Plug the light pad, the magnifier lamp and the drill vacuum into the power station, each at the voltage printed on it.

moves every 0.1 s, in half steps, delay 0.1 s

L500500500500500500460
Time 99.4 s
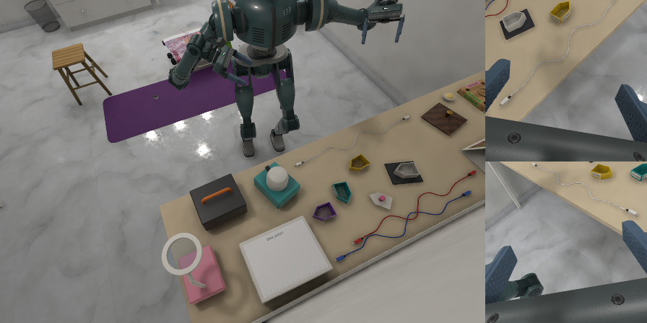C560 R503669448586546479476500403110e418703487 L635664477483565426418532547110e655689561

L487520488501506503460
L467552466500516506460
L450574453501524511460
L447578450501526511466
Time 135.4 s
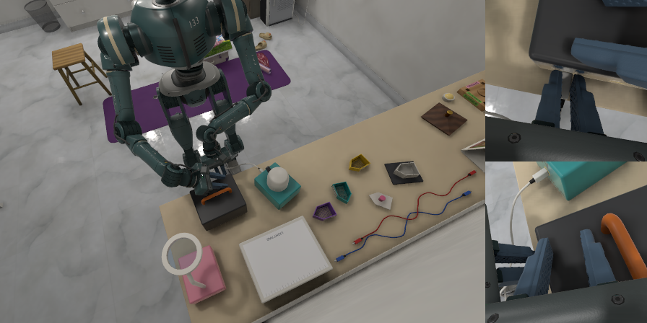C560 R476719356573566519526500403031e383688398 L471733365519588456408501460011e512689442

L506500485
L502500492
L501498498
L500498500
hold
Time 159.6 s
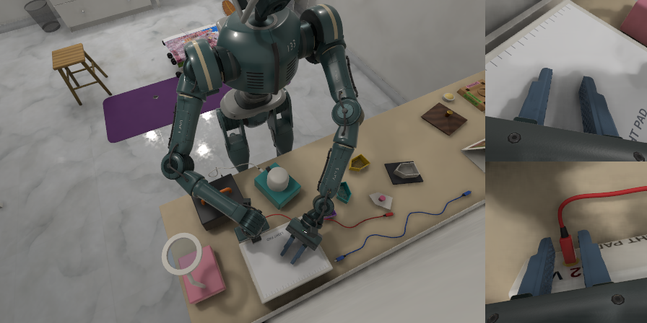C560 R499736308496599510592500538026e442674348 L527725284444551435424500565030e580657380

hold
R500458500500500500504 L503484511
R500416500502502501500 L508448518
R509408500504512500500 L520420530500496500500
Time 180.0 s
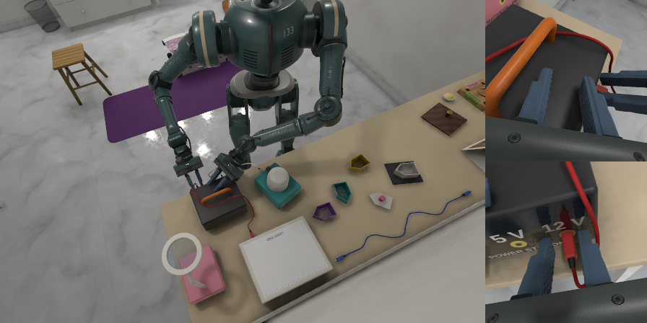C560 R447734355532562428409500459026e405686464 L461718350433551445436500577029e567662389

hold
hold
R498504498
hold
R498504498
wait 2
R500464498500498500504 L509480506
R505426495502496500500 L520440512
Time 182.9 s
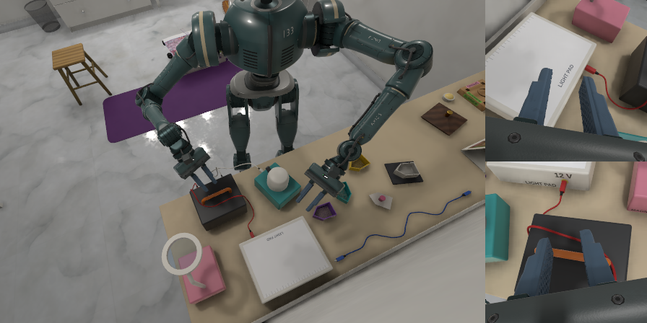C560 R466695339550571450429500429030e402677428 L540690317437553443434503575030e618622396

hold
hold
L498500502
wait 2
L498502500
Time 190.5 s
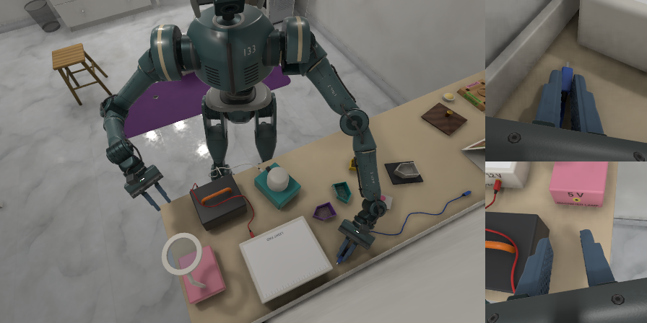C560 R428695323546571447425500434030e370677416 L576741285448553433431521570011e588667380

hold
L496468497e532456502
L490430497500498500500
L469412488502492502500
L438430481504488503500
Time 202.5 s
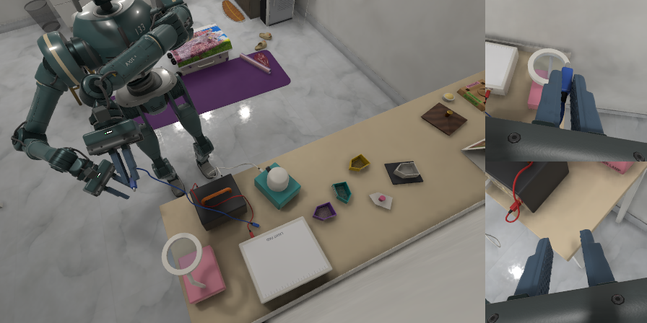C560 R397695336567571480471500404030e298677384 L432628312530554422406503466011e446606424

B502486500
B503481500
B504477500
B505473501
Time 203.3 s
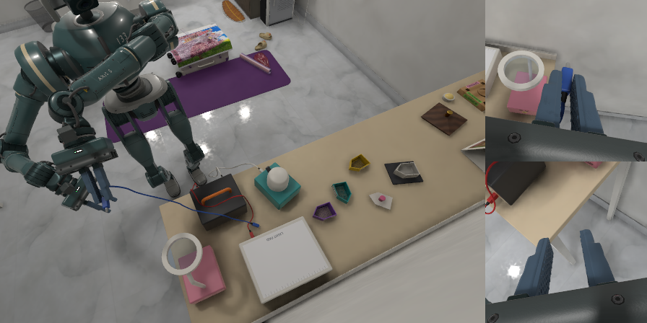C560 R380695321567571480471500404030e282677370 L414628297531554422406503466011e430606410

B506463500
B506462501
B506462501
B506463501
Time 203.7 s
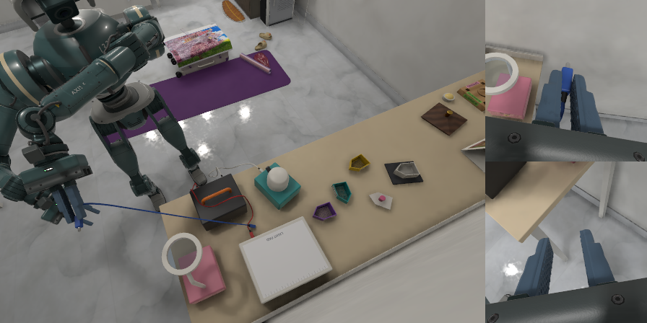C560 R369695311567571480472500404030e270677360 L404628288531554422406503465011e418606399

B506465500
B505467500
B505470500
B504474501
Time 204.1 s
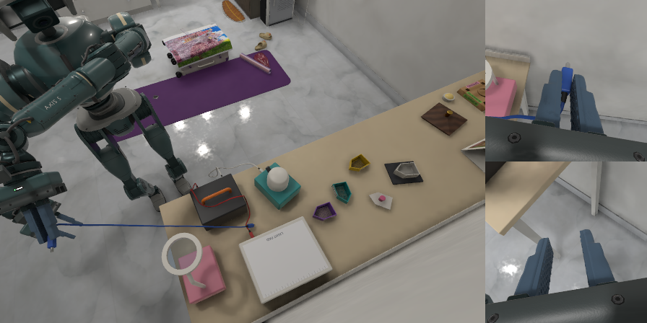C560 R357695301567571480472500404030e259677350 L392628278531554422406504465011e407606390

B504479501
B503483500
B502487500
B501492500
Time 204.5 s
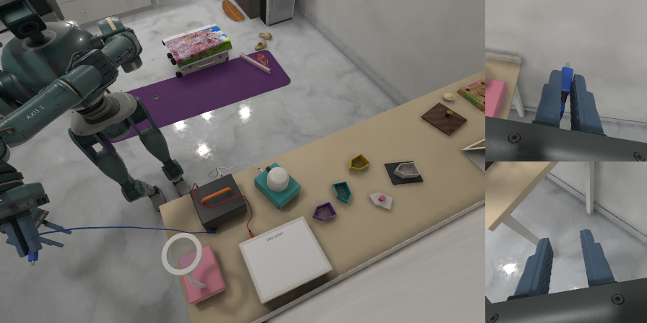C560 R353695297567571480472500404030e254677345 L387628274531554422406503465011e401606385

hold
hold
hold
hold
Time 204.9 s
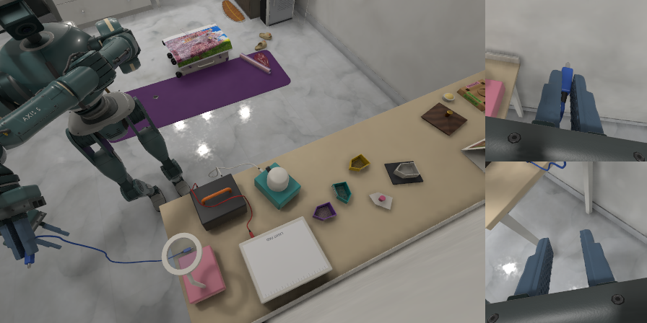C560 R352695297567571480472500404030e253677344 L387628273531554422406503465011e401606385

hold
hold
hold
hold
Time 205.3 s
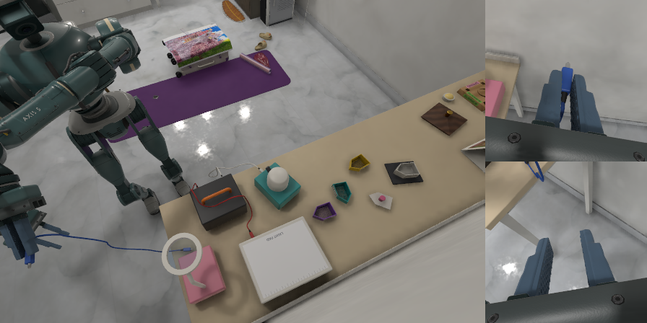C560 R352695297567571480472500404030e253677344 L387628273531554422406503465011e401606385

hold
hold
hold
hold
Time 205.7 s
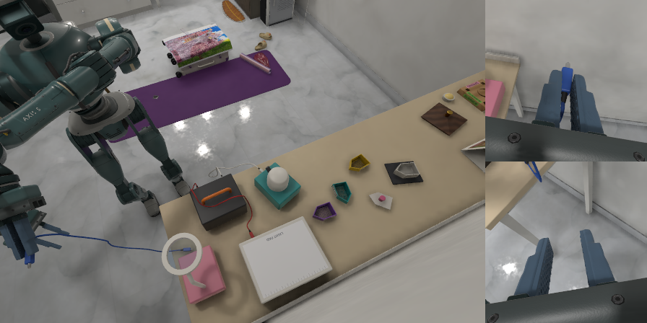C560 R352695297567571480472500404030e253677344 L387628273531554422406503465011e401606384

hold
hold
hold
hold
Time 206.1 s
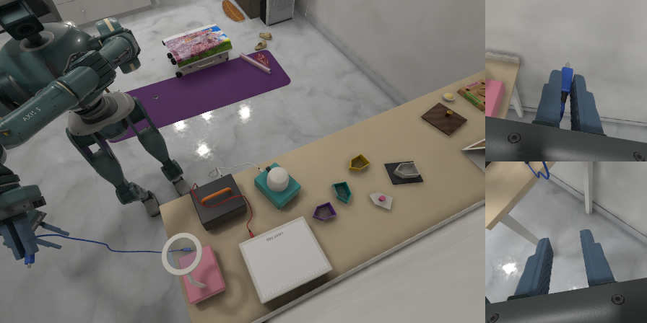C560 R352695297567571480472500404030e253677344 L387628273531554422406503465011e401606384

hold
hold
hold
B498503500
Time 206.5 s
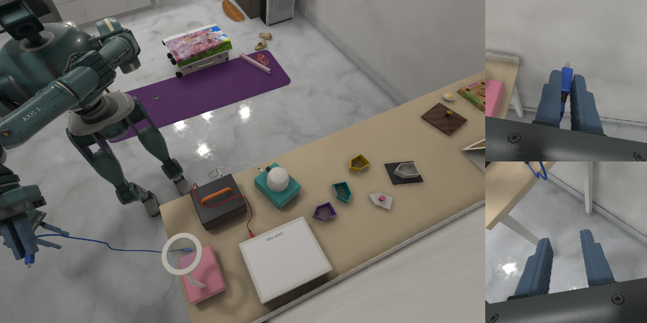C560 R352695297567571480472500404030e253677344 L387628273531554422406503465011e401606384

B496509501
B494516501
B491521501
B489526501
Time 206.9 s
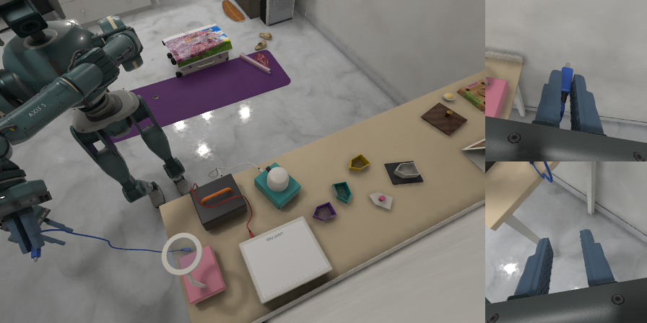C560 R357695303567571480472500404030e257677349 L392628279531554422406503465011e405606390

B488529502
B486533502
B485536502
B484538502
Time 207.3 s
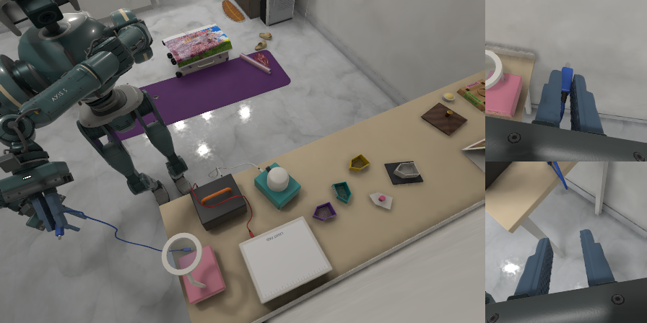C560 R367695315568571481473500404030e266677361 L401628292532554422407503464011e413606402

B484538502
B485536502
B485535502
B486534502
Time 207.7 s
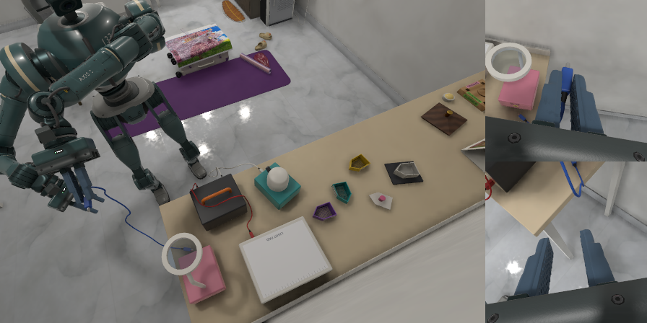C560 R376695327568571481473500404030e276677374 L411628305532554422407503464011e423606416

B487531502
B489526502
B491522502
B493517501
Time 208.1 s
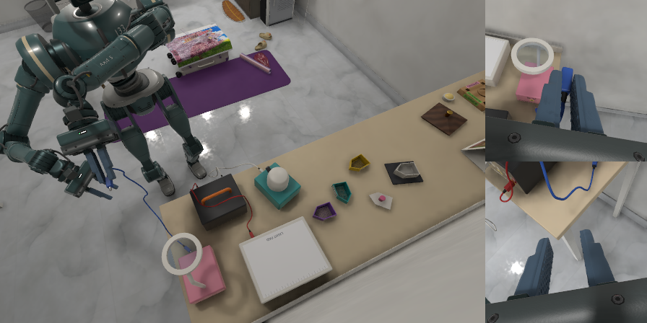C560 R384695339568571481474500404030e284677384 L420628316532554422407503463011e431606427

B495512501
B497506500
hold
hold
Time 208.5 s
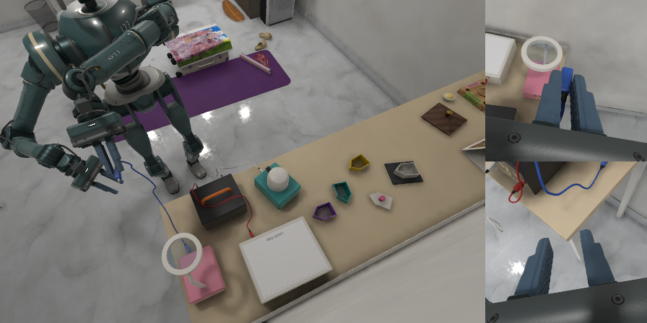C560 R386695341568571481474500404030e286677387 L421628319532554422407503463011e433606430

hold
hold
hold
hold
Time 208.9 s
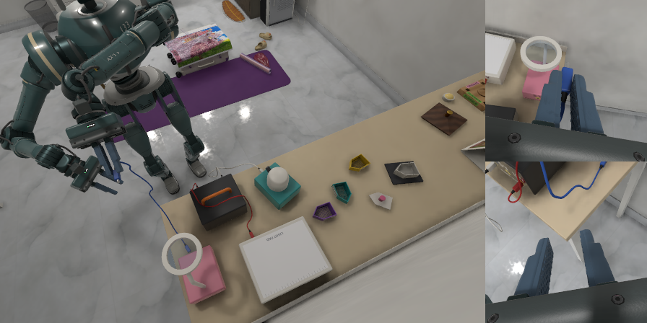C560 R386695341568571481474500404030e286677387 L421628318532554422407503463011e432606430

hold
hold
L500500506
L499500534
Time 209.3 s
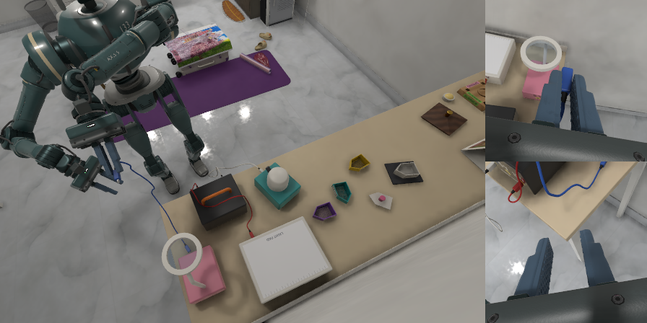C560 R386695341568571481474500404030e286677387 L421628319532554422407503463011e433606430

L501500565
L504498589
L503500602
L501502610e566452558
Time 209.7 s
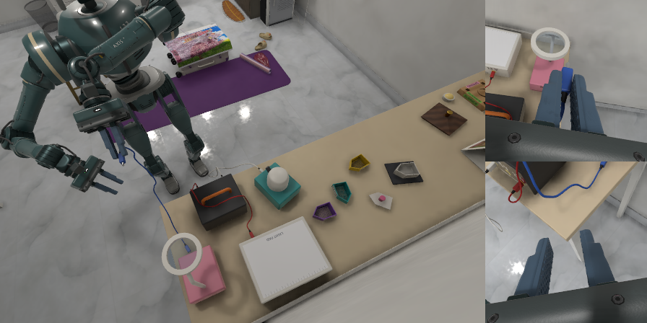C560 R386695341568571481474500404030e286677387 L421628335532554422407503464011e448597439

L501504613e558456562
L501506616e553464561
L504514613e550474558
L508530606e546484551
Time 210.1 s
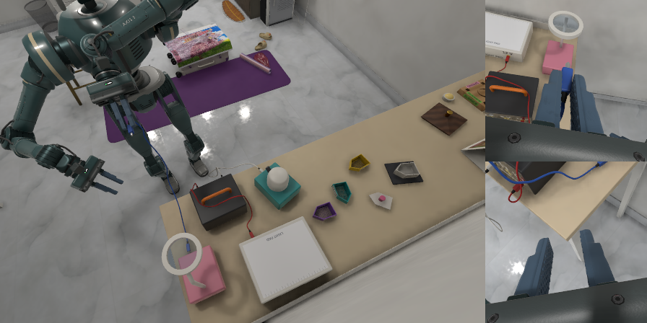C560 R386695341568571481474500404030e286677387 L422629359532554422407503464011e460589452

L513556591e540498536
L516580570500498500500
L518598543
R516506500499496499500 L520610520501498501500
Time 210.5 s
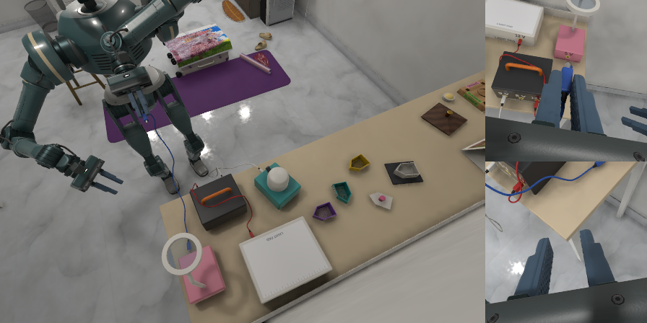C560 R386695341568571481474500403030e286677387 L425647375533554422407503463011e467592456

R555516501500488494500 L521612503501498501500
R592526501498482490500 L521612497
R606530503498480487500 L521612494500498500500
R608530505498478487500 L522612496
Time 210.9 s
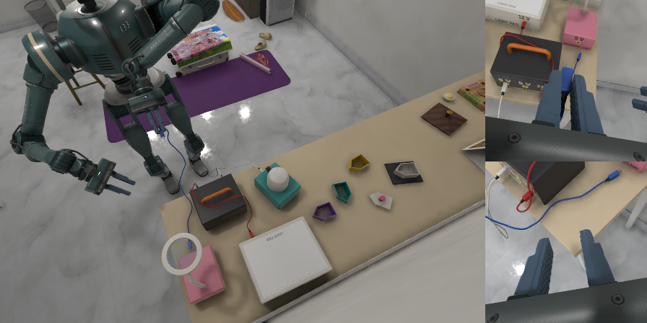C560 R404700342575566490487500401030e299683384 L430671374533554423408502461011e470605449

R604528504499478489500 L525610496499498501500e504564474
R606530503499478489500 L529610494
R606530503499480489500 L536608492
R604530504499480486500 L541606493501498501500
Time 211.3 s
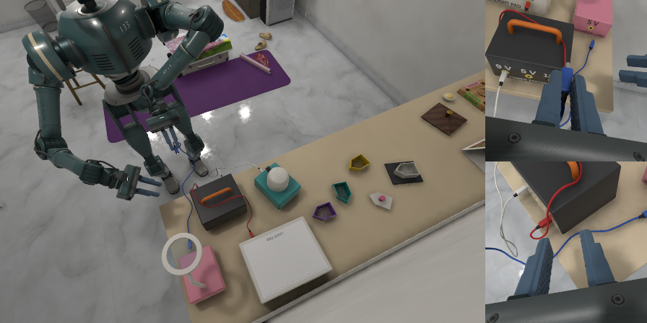C560 R424706343579561501501500400030e318687382 L435691373533554423408501461011e472619445

R604530504501478487500 L546604493e521578503
R602530505499480489500e606494503 L552602493e528590517
R597528505499486492500 L556600491499500501500
R581532508501490493500 L559598491499498501500e528600535
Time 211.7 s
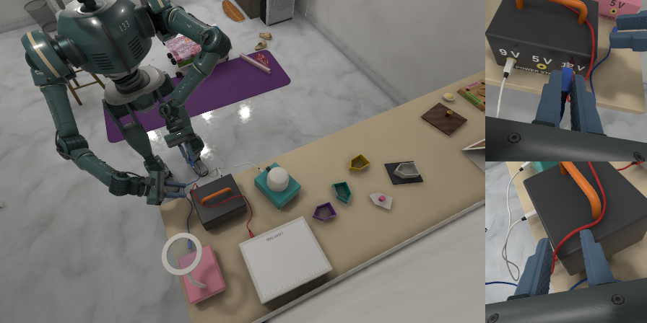C560 R447713344583554513516500401030e339686382 L447715371534555423408500460011e476636447

R561528506 L556590488e522598538
R541532505500500500500 L550588488e509582529
R520526502 L532570482e492552509
R504522501 L517552483500502500500e487536499
